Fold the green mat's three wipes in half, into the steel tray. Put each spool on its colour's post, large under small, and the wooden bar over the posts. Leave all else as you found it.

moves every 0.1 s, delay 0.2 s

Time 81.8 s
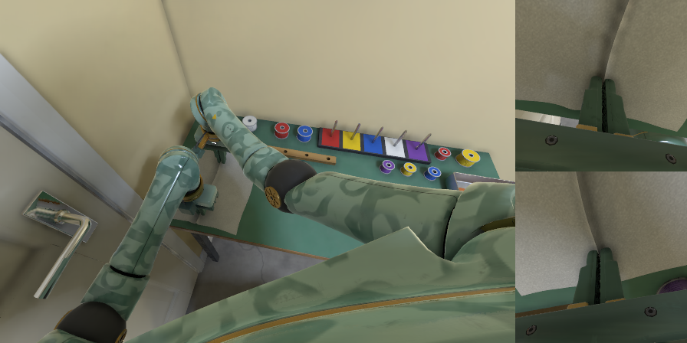C557 R466652355500600501402499521002e510589298 L456653312500600500598501479002e432610245 E480557

hold
hold
L500503499
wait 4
L500502500
hold
hold
R500502500 L500503499
hold
R500503499
L500502499
hold
hold
L500503499
hold
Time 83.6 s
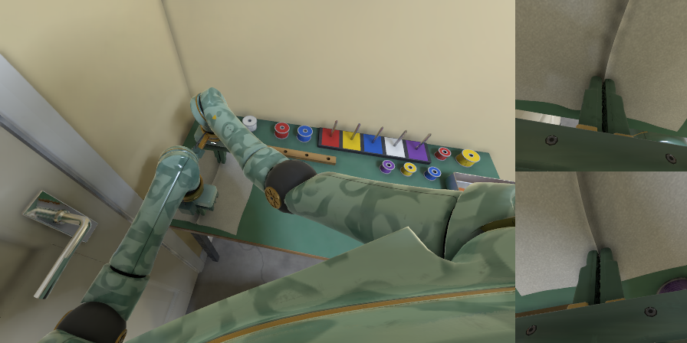C557 R466652355500600501402499521002e510590298 L456653312500600500598501479002e432611245 E480557

hold
hold
hold
hold
L500502499
hold
L500503500
R500502500
hold
R500503499 L500502499
hold
hold
L500503499
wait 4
L500502499
hold
hold
R500502500 L500503500
hold
hold
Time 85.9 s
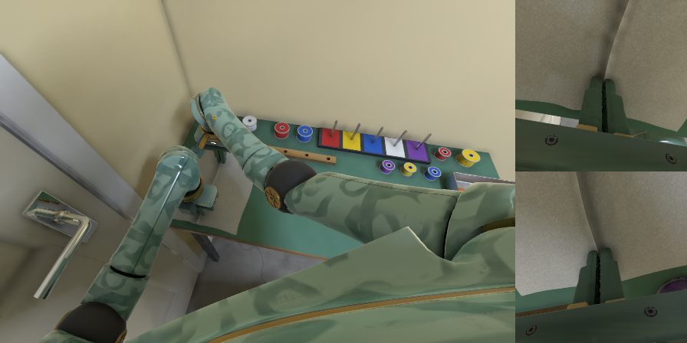C557 R466652355500600501402500521002e510590297 L456653312500600501598501479002e432611245 E480557

R502499499 L501499499
R503495499 L503495499
R504490499 L505490498
R506487498500500499500 L506487498
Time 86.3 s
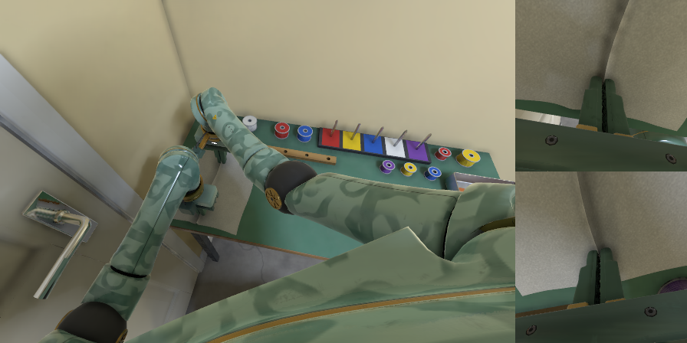C558 R467652354500600500402499521002e511590297 L457652312500600500598500479002e433610245 E480557

R506487498 L507487498499500499500
R505487499 L506487498
R505489499499501500500 L505488499
R504491498 L504490499
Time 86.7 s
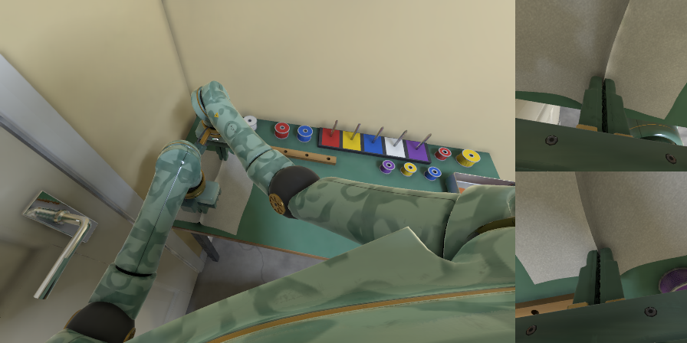C558 R469646354500600501402500521002e512592296 L459647311501600499598499479002e436611245 E480557

R502495499 L502495499
hold
R500499500
hold
